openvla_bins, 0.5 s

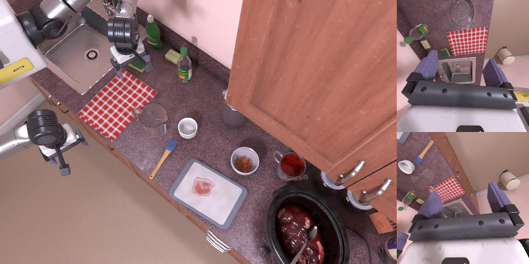R -400 56 1011, 0 39 92, -83 51 -22, 94. L -223 -228 1117, -1 39 92, -83 51 -22, 94. Base. Camera 1424, 1 -39 -92

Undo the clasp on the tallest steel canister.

128 128 128 128 128 128 255 128 128 128 128 128 128 255 121 126 118
